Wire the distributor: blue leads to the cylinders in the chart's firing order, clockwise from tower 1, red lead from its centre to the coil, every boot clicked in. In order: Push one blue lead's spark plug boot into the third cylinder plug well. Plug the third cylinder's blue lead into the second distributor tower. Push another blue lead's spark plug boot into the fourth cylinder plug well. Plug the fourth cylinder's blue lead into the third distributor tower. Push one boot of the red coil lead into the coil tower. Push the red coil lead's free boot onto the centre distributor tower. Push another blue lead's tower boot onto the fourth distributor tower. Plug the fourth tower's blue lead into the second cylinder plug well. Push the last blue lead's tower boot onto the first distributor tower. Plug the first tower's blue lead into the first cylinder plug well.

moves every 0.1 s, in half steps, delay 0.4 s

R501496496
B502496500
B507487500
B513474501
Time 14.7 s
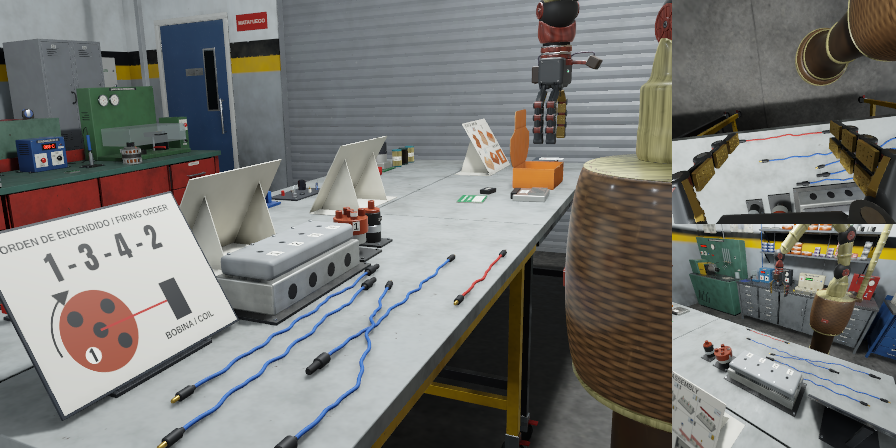C512 R618532591500600500446500416132e624388517

B520462501
B525451501
R504502508 B529444501
B530442501
B530443501
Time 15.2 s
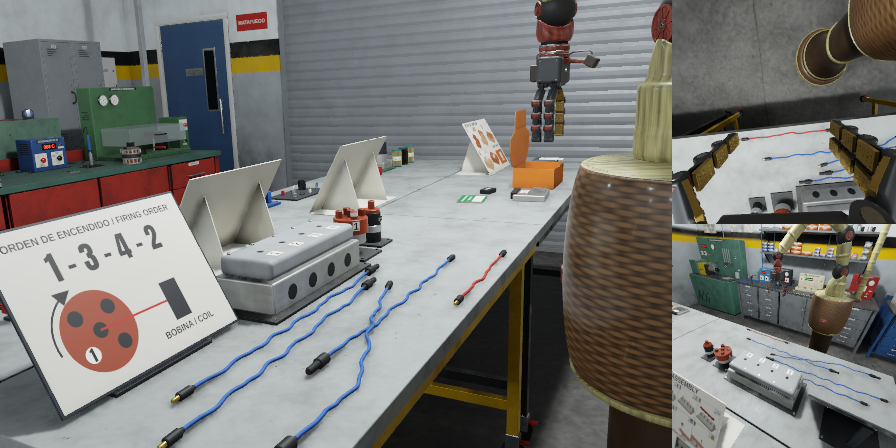C512 R619531600500600501447501415132e625389528

B527448501
B523456501
B517467501
B510480500
hold
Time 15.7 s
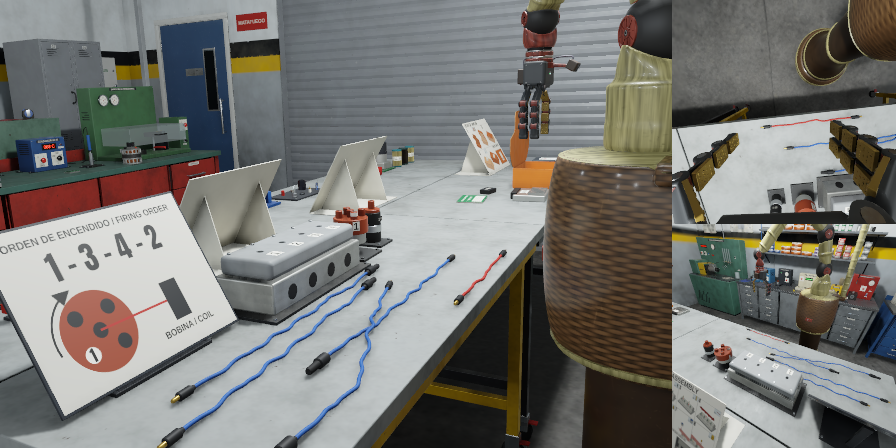C512 R622532633500600500447500415132e627388558

hold
hold
hold
hold
hold
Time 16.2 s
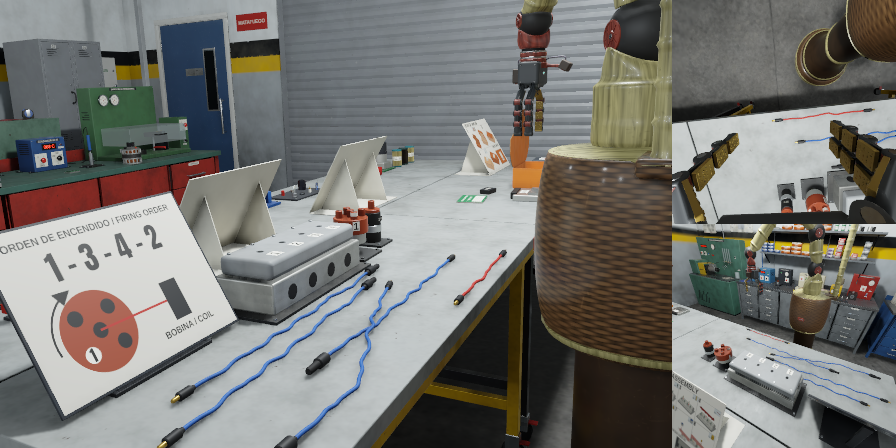C512 R622531642500600500447500415132e628387567

hold
hold
hold
R488500493500506500460
R469506493500512500460
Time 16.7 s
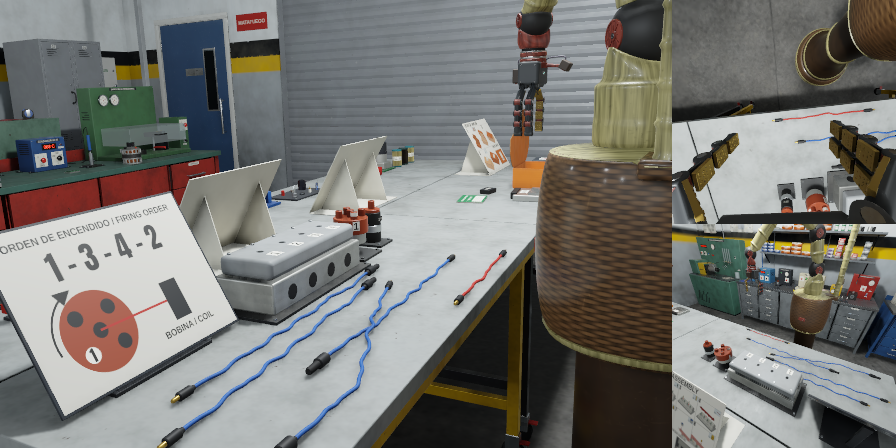C512 R623532643500600500447500415132e628388568

R439516490500524500460
R414524485500534500500
R389532478500544500460
R375534477502550501460
R368536474502552501460
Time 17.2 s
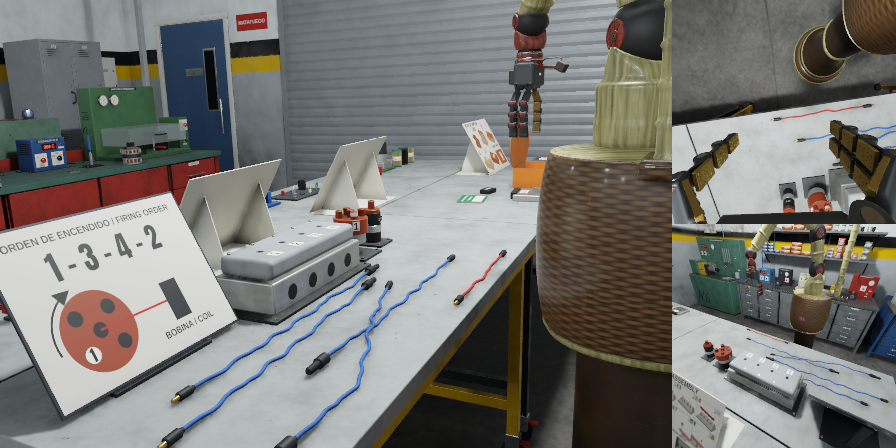C512 R614534641500600500437500422128e626389569

R368536474502552501460
R369538475500554503460
R368536476500554503460
R368536476500554503460
R366536475500552503464
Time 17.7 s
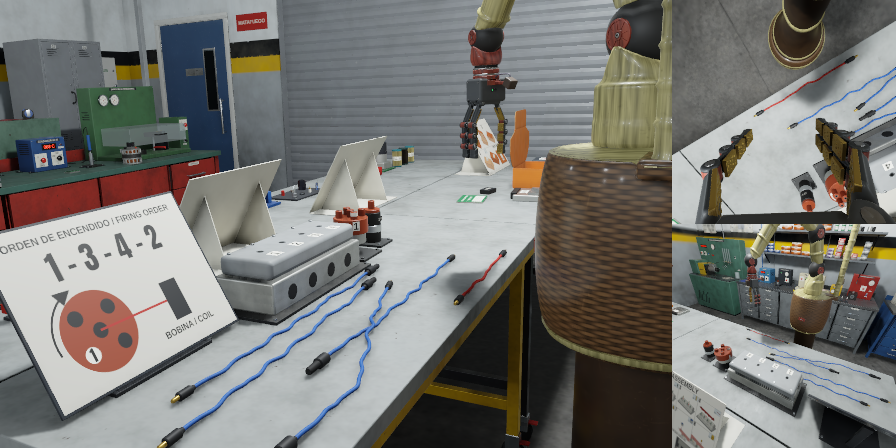C512 R583544636502600500410502456085e610394572

R366538475500554503500
R368536476500554503500
R368536476500554503500
R369536478502552504500
R379534478503548502500
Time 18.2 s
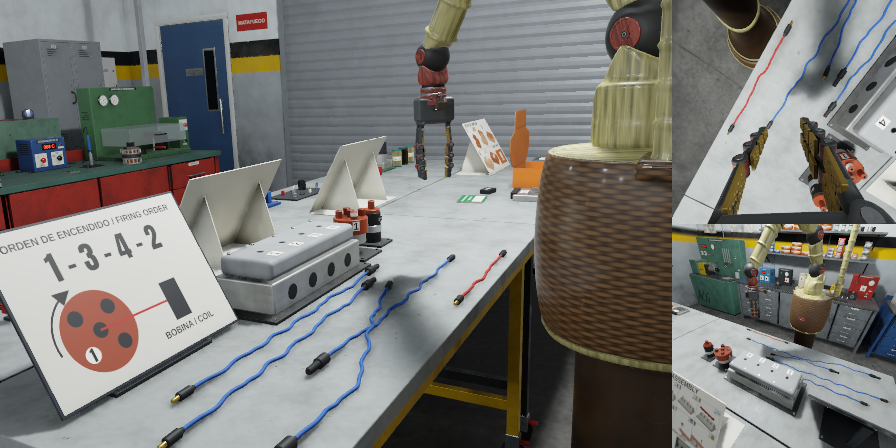C512 R553553631502600500400502497043e591404575

R397528482502542501500
R426518484500532503500
R453508491500520503500
R481502495500510503500
hold
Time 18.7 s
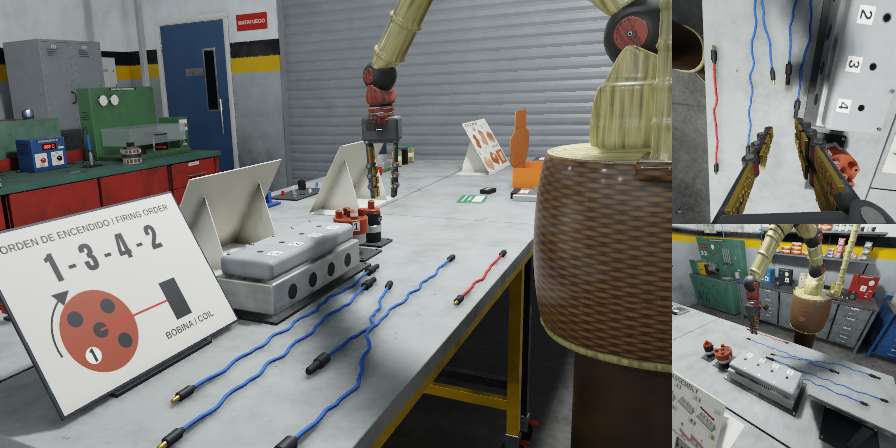C512 R520563626502600500409502541035e572416576

R503496500500500503500
R502496501
hold
R501500498
R501510498e493522505
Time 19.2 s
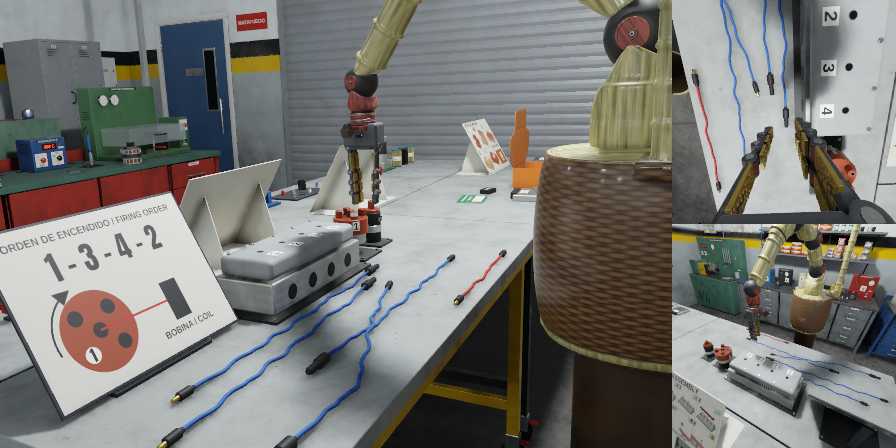C512 R516564625501600500412501547035e569419575

R502524497e493536505
R502540497e492550507
R501546498e489556507
R501544498e492554507
R503540500e493552505
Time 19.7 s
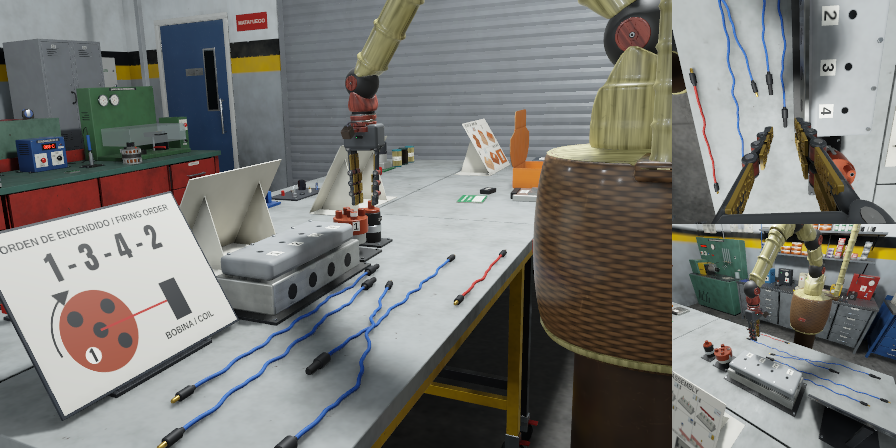C512 R515567625500600500412500547035e569421576

R504534498e495548503
R504536498e493550505
R501536498e492548504
R501532498e492546504
R501530498e495544503
